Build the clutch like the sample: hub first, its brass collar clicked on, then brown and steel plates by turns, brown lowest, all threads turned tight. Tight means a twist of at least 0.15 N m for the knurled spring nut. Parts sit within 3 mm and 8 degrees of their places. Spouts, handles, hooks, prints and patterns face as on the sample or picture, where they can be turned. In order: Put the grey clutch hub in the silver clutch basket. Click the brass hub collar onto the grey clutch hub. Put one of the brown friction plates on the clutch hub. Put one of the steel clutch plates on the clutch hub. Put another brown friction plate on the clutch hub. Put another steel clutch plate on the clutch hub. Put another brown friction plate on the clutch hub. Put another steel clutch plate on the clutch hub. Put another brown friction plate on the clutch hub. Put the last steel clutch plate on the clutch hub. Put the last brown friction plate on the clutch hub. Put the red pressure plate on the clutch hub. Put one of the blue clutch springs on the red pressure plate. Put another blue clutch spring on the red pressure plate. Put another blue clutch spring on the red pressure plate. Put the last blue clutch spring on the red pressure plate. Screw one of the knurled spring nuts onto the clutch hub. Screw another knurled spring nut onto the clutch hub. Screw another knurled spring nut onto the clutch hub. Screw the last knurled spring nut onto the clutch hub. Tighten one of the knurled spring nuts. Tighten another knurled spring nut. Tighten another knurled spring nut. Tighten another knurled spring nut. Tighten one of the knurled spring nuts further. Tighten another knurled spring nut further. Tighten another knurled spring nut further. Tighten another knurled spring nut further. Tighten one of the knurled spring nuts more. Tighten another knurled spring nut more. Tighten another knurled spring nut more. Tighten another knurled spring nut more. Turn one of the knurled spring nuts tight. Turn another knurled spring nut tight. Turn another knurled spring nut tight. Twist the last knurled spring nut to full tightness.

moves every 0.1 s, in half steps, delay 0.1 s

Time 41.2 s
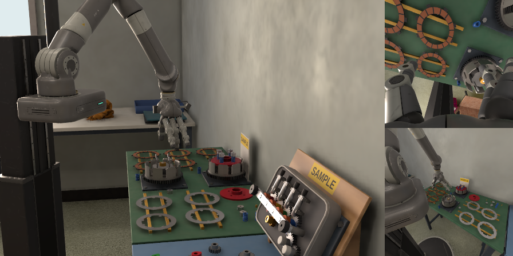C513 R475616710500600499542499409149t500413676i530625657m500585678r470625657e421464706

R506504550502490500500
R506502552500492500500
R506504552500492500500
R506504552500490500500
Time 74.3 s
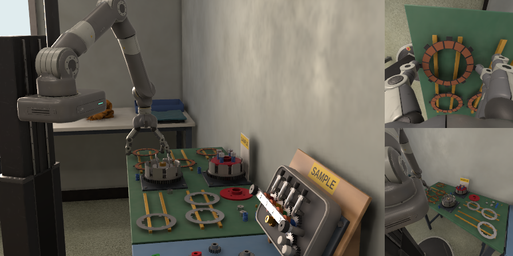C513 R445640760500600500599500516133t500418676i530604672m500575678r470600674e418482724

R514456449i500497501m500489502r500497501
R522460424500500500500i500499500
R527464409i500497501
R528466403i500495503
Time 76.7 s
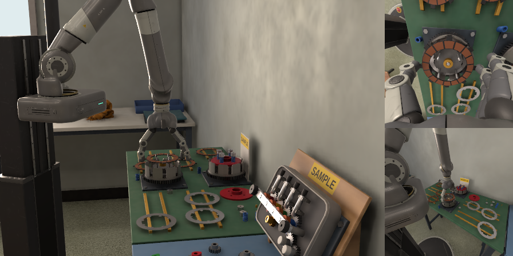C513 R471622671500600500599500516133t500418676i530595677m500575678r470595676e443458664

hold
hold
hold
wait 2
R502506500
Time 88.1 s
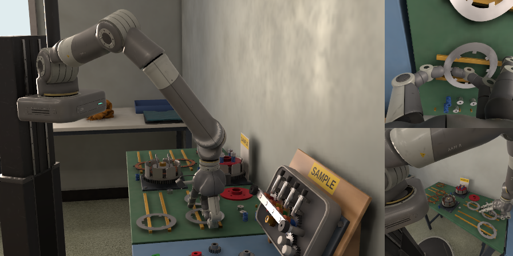C513 R511646573499600503477497597013t500479657i530620661m500515659r470619662e447503582

Ri500494504
R500500502
R500494500i500498502
R500490500
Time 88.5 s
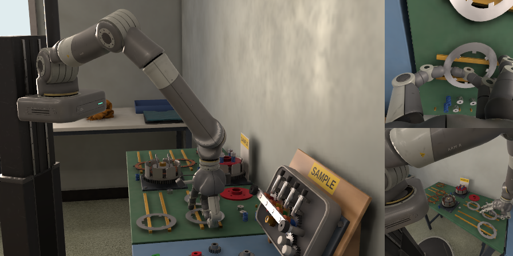C513 R511646573499600503477496597012t500479657i530614665m500515660r470616664e447503582

R500484500t500503499i500499501m500495498
R500482500
R500480502
R497472506
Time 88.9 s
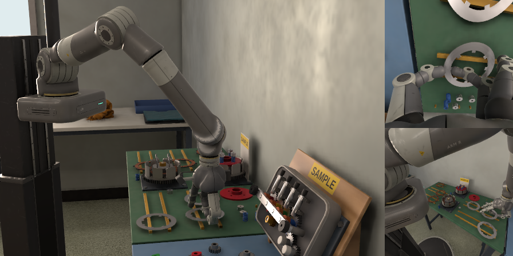C513 R511643573499600503477497597012t500480657i530612667m500515661r470614666e446501583

R493456513500502500500
R485448531
R475450558
R466458579502502502500
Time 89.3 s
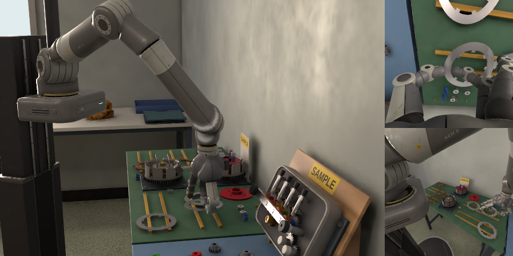C513 R510635577500600503478497598012t500480657i530612667m500515661r470614666e444492585

R459466588
R457470590500502502500t500502500m500494496
R457470592
R457472592502502500500
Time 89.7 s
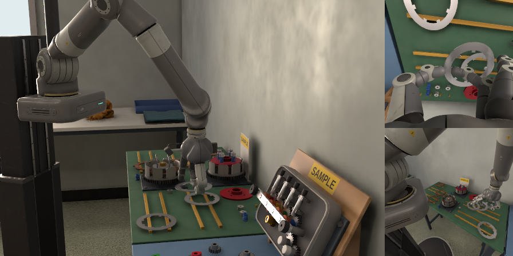C513 R501627595500600503479497598012t500480657i530612667m500515661r470614666e442478594

R457472590
R457472590502502502500
R459472592
R459472592
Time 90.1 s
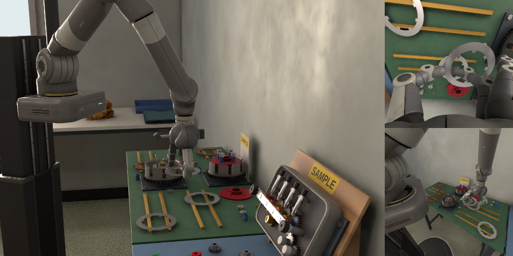C513 R492620616500600503481497598012t500480657i530612667m500515661r470614666e440467605

R457470590500502502500
R457470590
R457472590
R461480586502502500500
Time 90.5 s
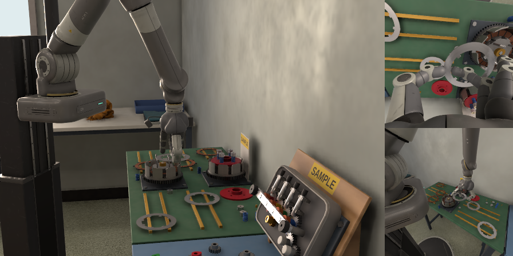C513 R482614636500600503482497598012t500480657i530612667m500515661r470614666e437458618

R464492575
R471510561
R480526546
R488538529502502502500
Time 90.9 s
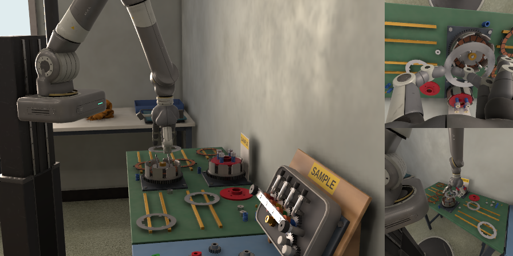C513 R474612653500600503483497599012t500480657i530612667m500515661r470614666e437454630

R492546519
R495542510t500502500m500493495
R497530506
R496518504
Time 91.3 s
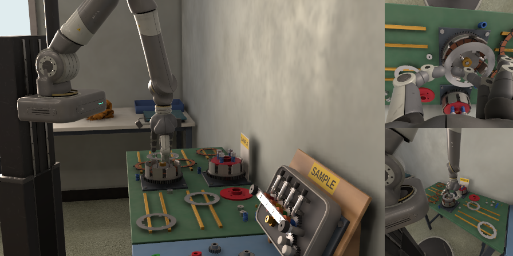C513 R472621658499600504485496599012t500480658i530612667m500515661r470614666e445459636

hold
hold
hold
hold
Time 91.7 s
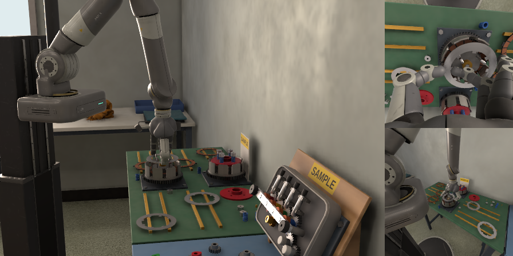C513 R472624658499600504484496599011t500480658i530612667m500515660r470614666e447461637

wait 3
R502506500498500500500
R502512500496498500500
R502516502
R502516500500498500500
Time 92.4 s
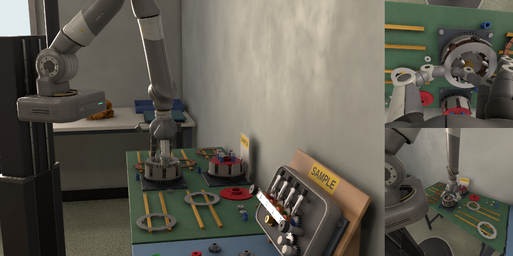C513 R472625658499600502484498599011t500480658i530612667m500515660r470614666e448462639

R500514498
R500510500
R500506500
hold
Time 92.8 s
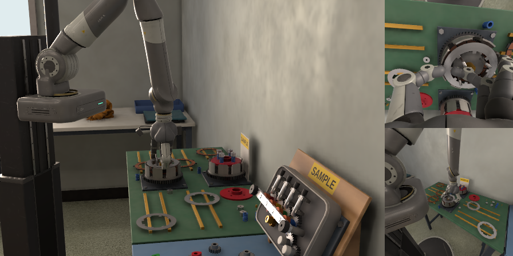C513 R473628658499600503483497598011t500480658i530614666m500515660r470615665e451464640

hold
hold
Rt500501500i500499501m500497498
Rt500501500i500501500m500499500r500501500
Rt500498500i500499500m500502500
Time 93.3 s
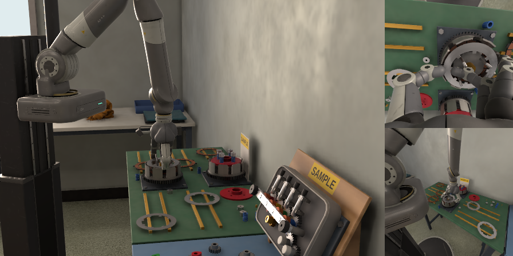C513 R473628658499600504483496598011t500480658i530615665m500515660r470615665e451464639

Rt500496500i500500499m500503500
Rt500495500i500501499m500504499r500497502
Rt500495500i500499501m500504499r500497502
Rt500496500i500498502r500496503
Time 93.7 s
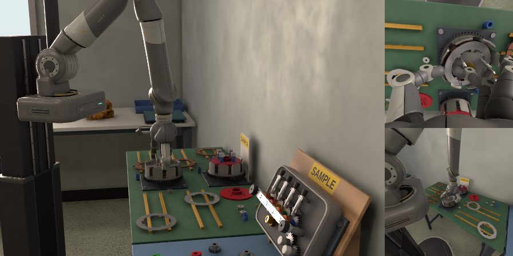C513 R472628658499600503483497598017t500477658i530616664m500518661r470616665e451464640

Rt500497500r500495503
hold
Rt500498501
Rt500499501r500503497
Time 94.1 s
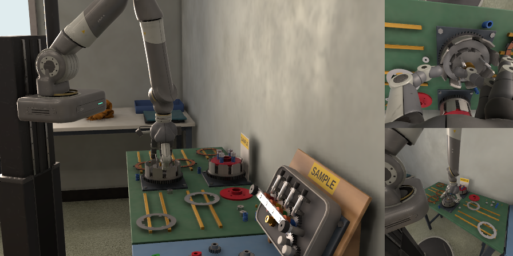C513 R473628659499600504483496598023t500474658i530615665m500521660r470613666e451464639

Rt500501500
Rr500503496
Rt500502500r500503497
Rr500496501
R500496498496500498500r500502496
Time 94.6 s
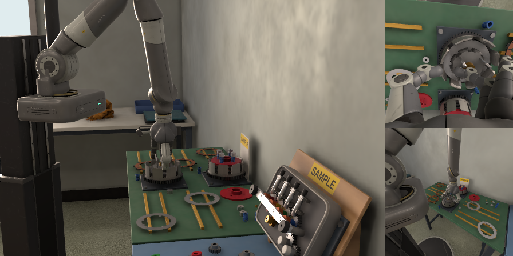C513 R472628658499600504483496598023t500475658i530615665m500521660r470614666e451464639

R500486498494500499500r500500498
R500472498i500498501r500500498
R498458500i500502498m500501500r500501500
R500448504498496500500t500492500i500507495m500509500r500503499
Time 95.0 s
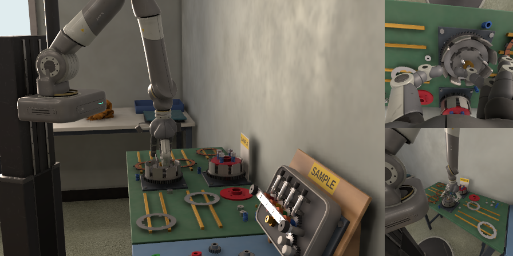C513 R472624658500600501483499598022t500475658i530614666m500521660r470614663e448461641

R505446512500492500500t500486503i500509493m500517506r500504498
R510454523500490500500t500483511i500506495m500524518r500504497
R515470535500486500500t500475517i500503497m500522515r500505496
R520486545500486502500t500474513i500505496m500526509
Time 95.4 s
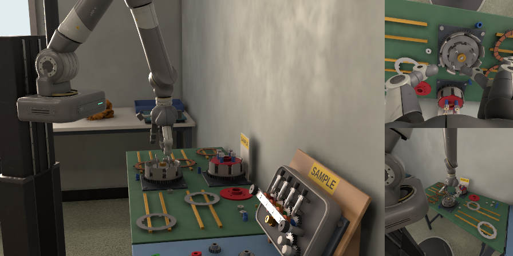C513 R474613662500600501476499597058t500461665i530620661m500542673r470619661e440454638

R522502552500488502500t500472507m500526503r500503498
R521510554500488500500t500472502i500503497m500528501r500503498
R520510552500488500500t500474500m500523500
R520510552500488500500t500483499
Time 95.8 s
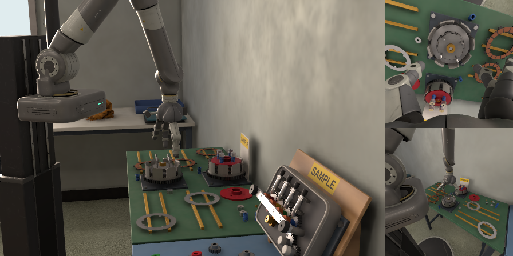C513 R479613673500600500466499594126t500426676i530624657m500575679r470624657e443456641

R522512552500486500500t500493500
R522512552500488500500t500496500
R522510552502488498500
R520510552502488498500
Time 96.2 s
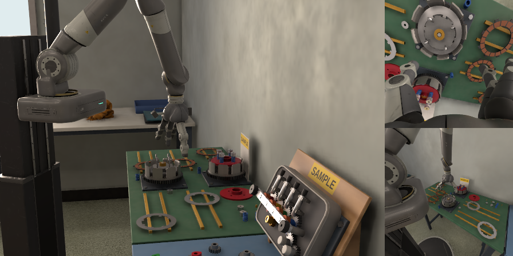C513 R483616684499600500459500591147t500415676i530624657m500585678r470625657e449461647

R520510552500488500500
R522510552500488500500
R522510552500488500500
R520510552502486500500
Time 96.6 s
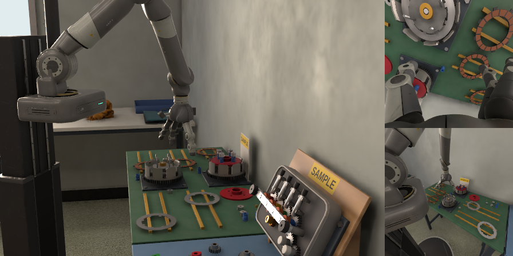C513 R488618697499600500449499586149t500412676i530624657m500585678r470625657e454466653

R520510552502488498500
R520510550500488498500
R522510552500488500500
R522510552500488500500
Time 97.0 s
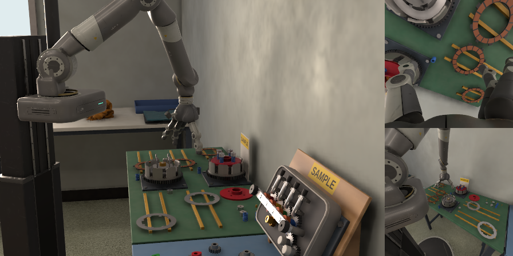C513 R493621709499600500441500581149t500412676i530624657m500585678r470625657e458472658

R522510552500488500500
R520510552502488498500
R520510552502488498500
R522510552500488500500
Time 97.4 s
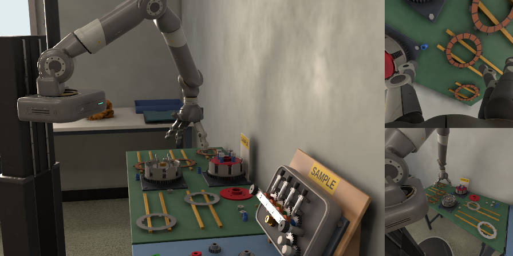C513 R498623720500600500434499575149t500412676i530624657m500585678r470625657e462479664

R522510552500488500500
R520510552500488500500
R520510552500488498500
R522510552502488498500
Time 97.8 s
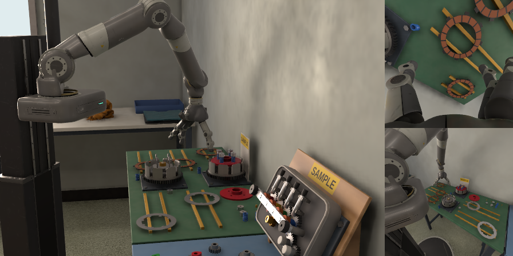C513 R503625732499600500427499568149t500412676i530624657m500585678r470625657e465486671

R522510552502488500500
R520510552500486500500
R520510552500486498500
R520510552502488498500
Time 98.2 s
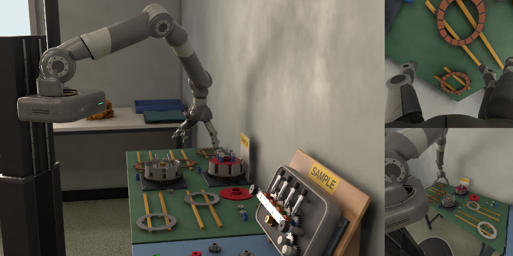C513 R508628744499600500420499560149t500412676i530624657m500585678r470625657e467495678

R522510552502490500500
R522510552500488500500
R520512552500488498500
R520512552500488498500
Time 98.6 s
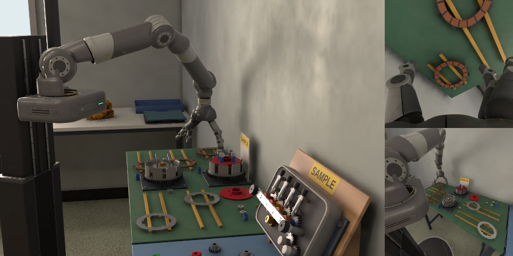C513 R513630756499600500415499553149t500412676i530624657m500585678r470625657e467505686

R522510550500488500500
R522512546502488500500
R517518541502490498500
R513520531500492498500
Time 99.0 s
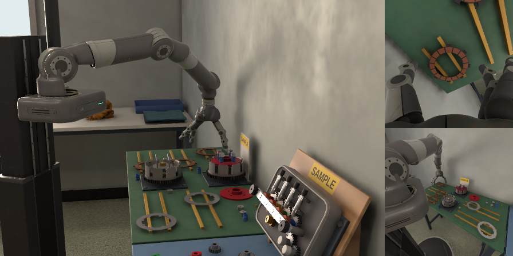C513 R517633767499600500411499545149t500412676i530624657m500585678r470625657e466516695

R508518521500492498500
R505512514
hold
R500500500
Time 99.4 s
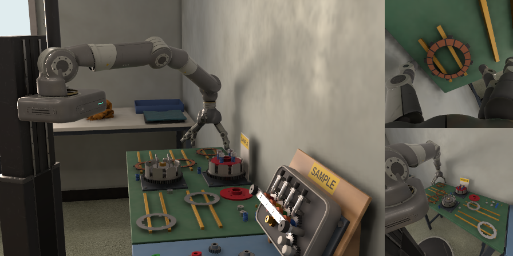C513 R519637771499600500409499541149t500412676i530624657m500585678r470625657e464525701

hold
hold
hold
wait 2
R500508500
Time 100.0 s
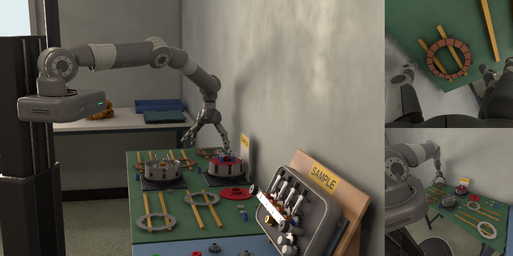C513 R519636771500600500409500541149t500412676i530624657m500585678r470625657e464525701

R500518500
R500524500
R500526500
R498524498
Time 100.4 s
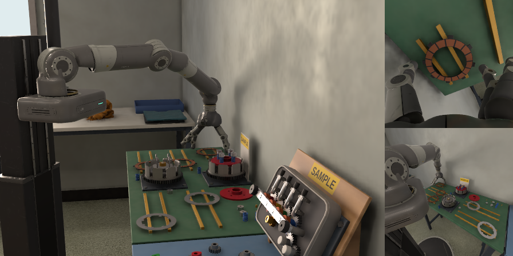C513 R519641771499600500409500541149t500412676i530624657m500585678r470625657e464528701

R500516500
R500510500
hold
hold
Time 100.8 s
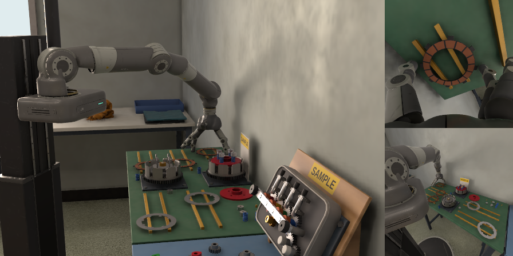C513 R519644771500600500409500541149t500412676i530624657m500585678r470625657e463531702

Rt500505500m500496500
Rt500512500m500488500
Rt500512500m500488500
Rt500510500m500490500
Rt500498501m500498501
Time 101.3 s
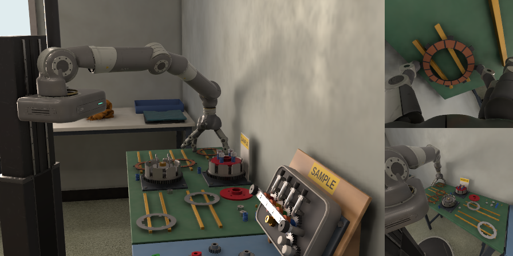C513 R519644771500600500409500541134t500420676i530624657m500577677r470625657e463531702

Rt500501502i500496504m500492503r500496504
Rt500503502i500493506m500489503r500493506
Ri500493506m500491502r500493506
Rt500507501i500492506m500490501r500492506
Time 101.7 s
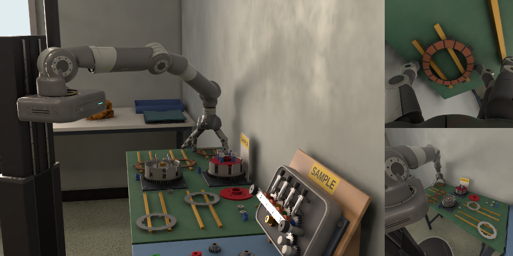C513 R519643771500600500409500541135t500418676i530620661m500576678r470620661e463531702

Ri500492506r500492506
Ri500492506r500492506
R500500498i500492505m500490502r500492505
R500494498i500492505r500492505
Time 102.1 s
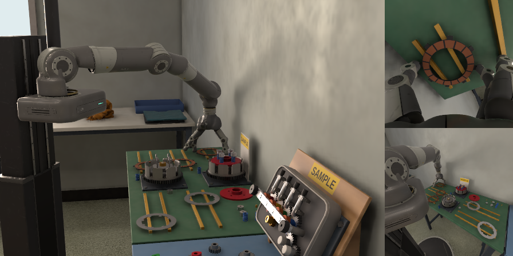C513 R519644771499600500409500541134t500419676i530611668m500576678r470611668e463531702

R500486500
R500480500i500493504r500493504
R498476498
R495466490500504500500
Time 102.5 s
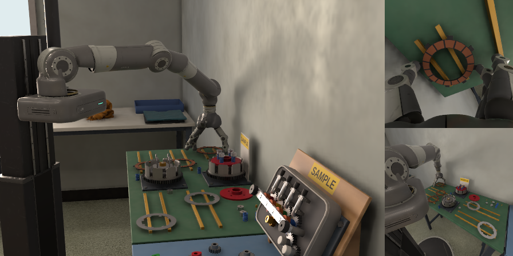C513 R519641771500600500409500541133t500419676i530603673m500576678r470603673e464529701

R490460481500510500500
R480458457500516500500i500498501r500498501
R468460434500518502500
R461464419500520502500
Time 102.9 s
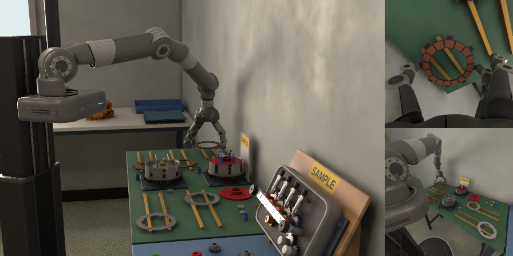C513 R516632764500600500413500549134t500419676i530599675m500576678r470599675e465516696

R458470411500522502500
R456474409500522502500
R456474409500522502500
R456474409498522502500
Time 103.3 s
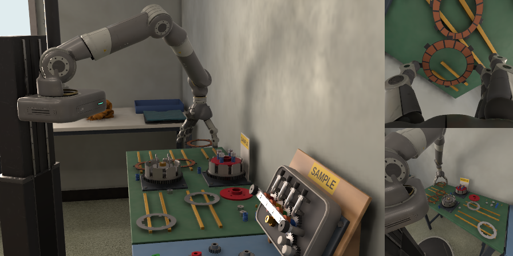C513 R506626745500600501422499563134t500419676i530599675m500576678r470599675e466495682

R456474409498522502500e483434441
R456474409498520502500
R456472409498520502500
R456472409500522502500
